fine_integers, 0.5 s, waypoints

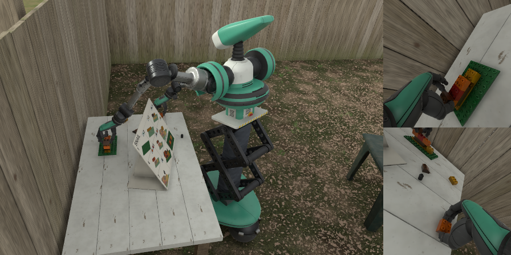R 463 208 20, 1 1 -100, 52 85 1, 26, tips 15 23 124, 23 63 125, 6 64 125, -10 43 56, -22 42 51. L 347 647 65, -12 19 -97, -75 -66 -3, 36, tips 16 -31 123, 21 -94 126, 5 -69 126, -10 -43 56, -22 -42 51. Base. Camera -843 1176 1001, 60 -58 -55, -67 -74 5
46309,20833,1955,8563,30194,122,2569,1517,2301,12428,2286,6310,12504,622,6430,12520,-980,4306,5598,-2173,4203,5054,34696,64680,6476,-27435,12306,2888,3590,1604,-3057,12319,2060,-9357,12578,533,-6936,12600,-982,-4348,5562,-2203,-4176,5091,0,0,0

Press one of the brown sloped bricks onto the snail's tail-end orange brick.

46343,20832,1803,8563,30189,110,1068,1844,5401,11430,2062,4347,11738,582,5350,12041,-991,4330,5591,-2136,4204,5047,34691,64704,5989,-27435,12307,2891,2085,1531,-5630,11339,2056,-9377,12575,516,-4577,11503,-992,-4372,5542,-2169,-4178,5095,-12,16,2
